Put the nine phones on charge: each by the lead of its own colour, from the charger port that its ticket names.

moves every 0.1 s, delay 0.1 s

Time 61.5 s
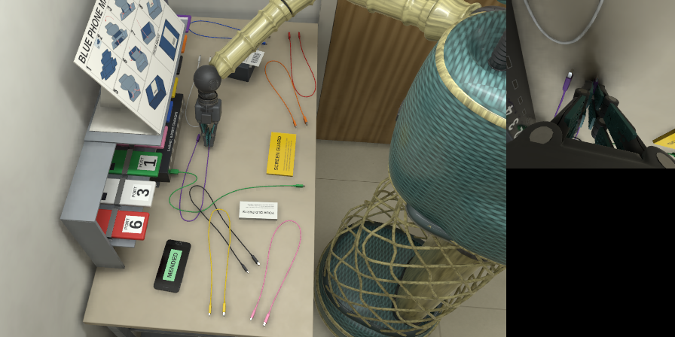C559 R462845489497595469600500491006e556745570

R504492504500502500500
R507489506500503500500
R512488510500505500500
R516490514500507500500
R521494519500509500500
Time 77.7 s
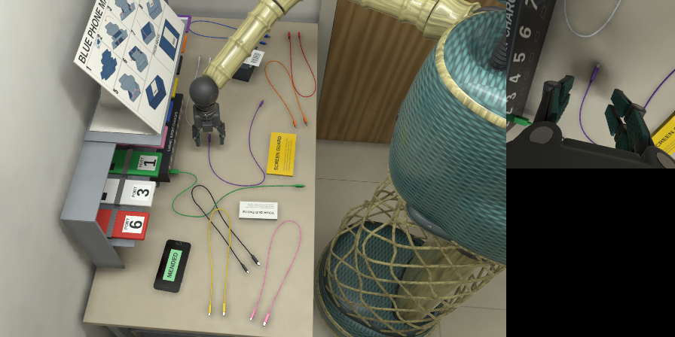C559 R463837484500600500600500509066e544731559

R502504500500502507460
R503506500500503509470
R503507501500503511500
R503507501499503512500
R503507500499503512500
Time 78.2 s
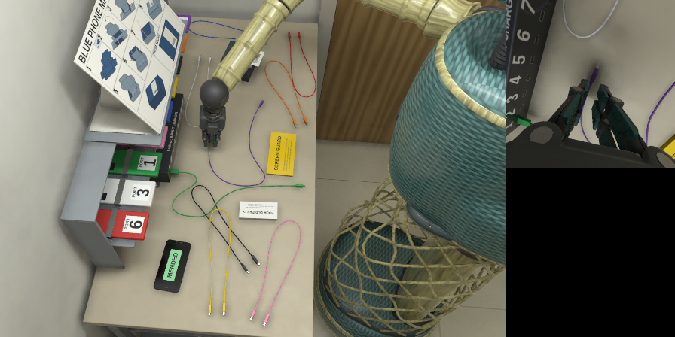C559 R464839485486599500599514505018e548731563

R502506500500503510500
R502505500500502508500
R501503499500501505500
R501501500
hold
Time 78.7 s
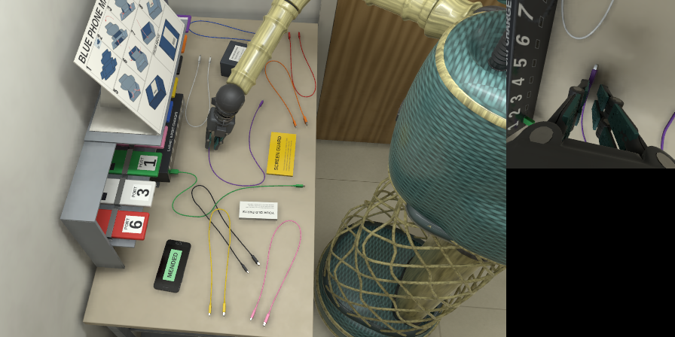C559 R465842485470595500595530501018e551733567

R500500500
hold
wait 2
R500501500500500501500
R500502500
R500502500
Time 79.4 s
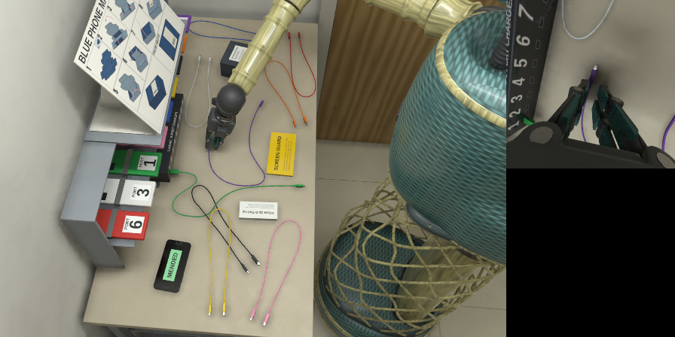C559 R465843485469595500595531501018e552733567

R500502500
R500502499
R500502499
R500502500
R500500500
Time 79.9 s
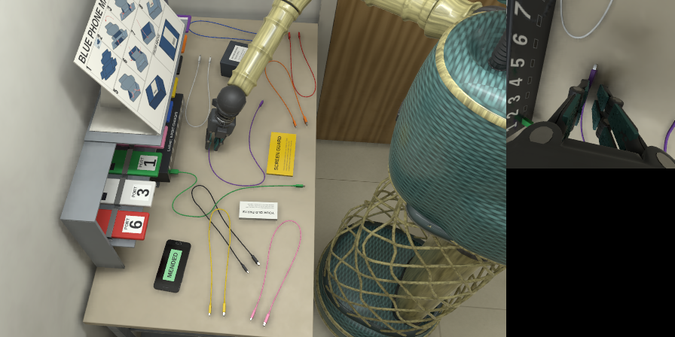C559 R465844485469595500595531501018e552734567

hold
hold
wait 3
R500501500499501500500
hold
R499501500
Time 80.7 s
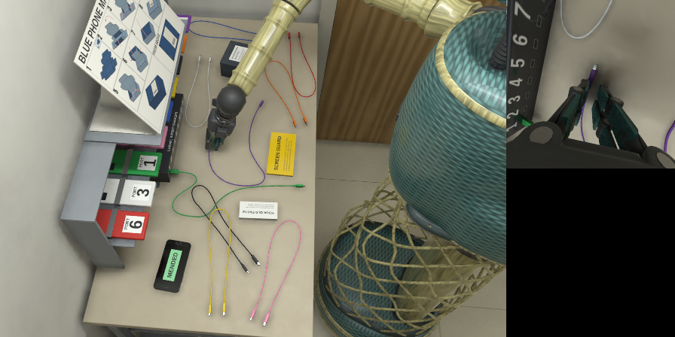C559 R465844485469595500595531500018e552734567

R496501500500500499500
R495501500
R495501499
R496502499
R496503500
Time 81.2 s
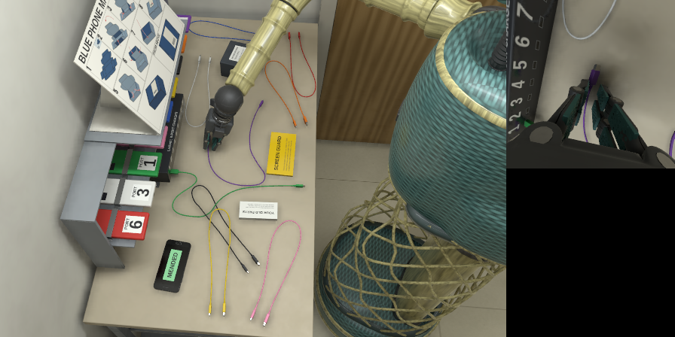C559 R463844485469595500595531499018e551734566

R497504500500500497500
R498504500500500495497
R498502499500500495500
R498501500500500496500
R499501500500500497500
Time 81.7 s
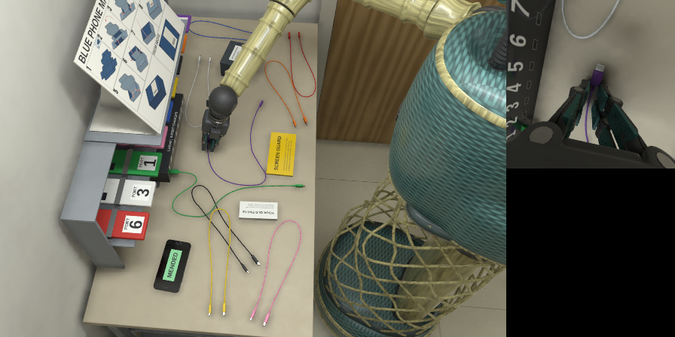C559 R461845485475597500597525500016e549735564

R499500500500500496500
R498500500500500491500
R497500500500500488500
R497500500500500487500
R498501499500500487500
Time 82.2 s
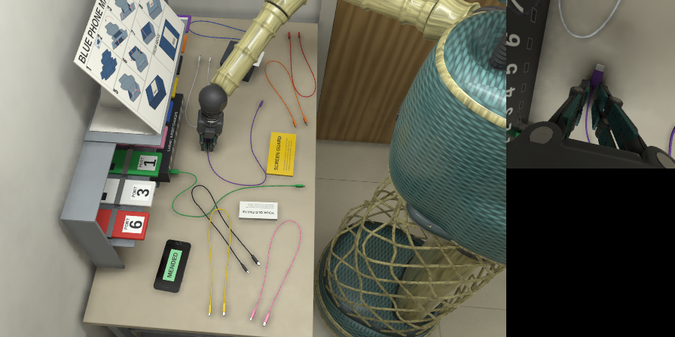C559 R461846485488599500599512500016e545735560

R499502499500500492500
R499503499
R500504500501500500500
R500505500
hold
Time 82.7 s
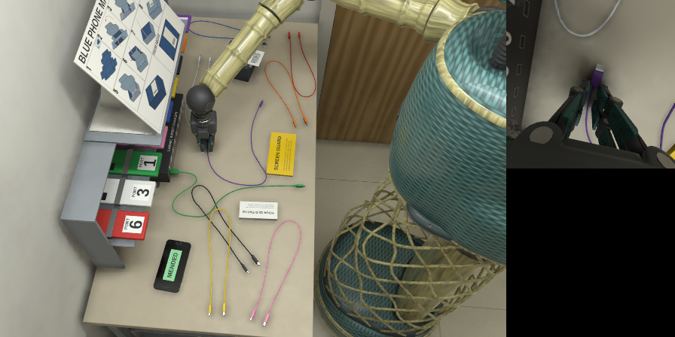C559 R460846485500600501600500499016e542736555

hold
R500502500499500500492
R500502500499500500492
R500502500500500500492
hold
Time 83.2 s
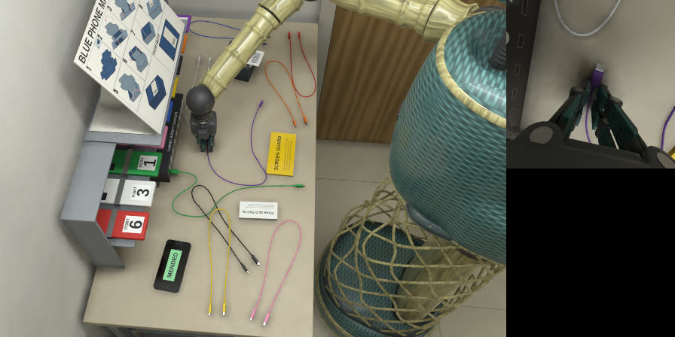C559 R460847485501600501600499499015e542737555

hold
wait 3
R500498500
R500493500
R501486500500496501500
R503480500500492501500
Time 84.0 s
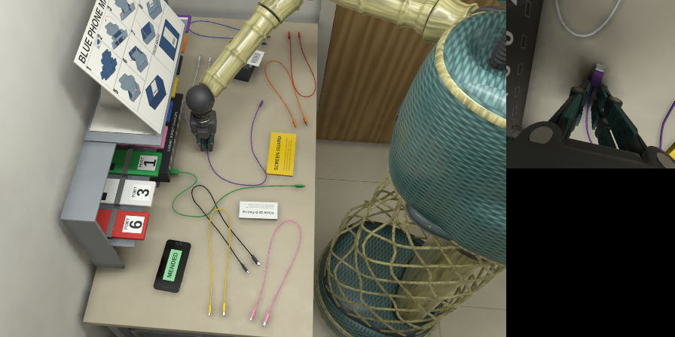C559 R460845485501600501600499500015e542736555

R504478499500486500500
R506480499500479499500
R507486499501473500500
R509492500501470500500
R510496500501468500500
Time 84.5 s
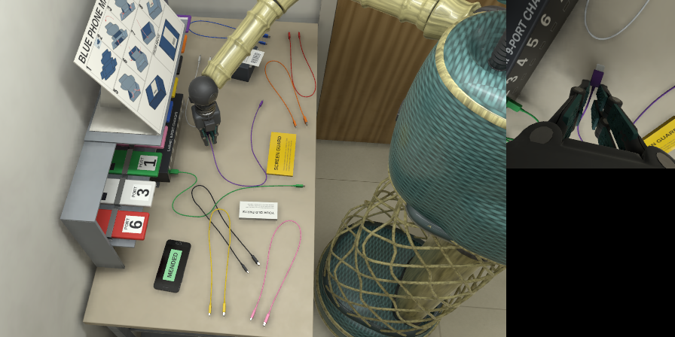C559 R463835484499600501593500537015e544729558

R509499501501468500500e504499508
R508501501500468501500
R507500502500468501500
R507499503501468501500
R506501502501468500500
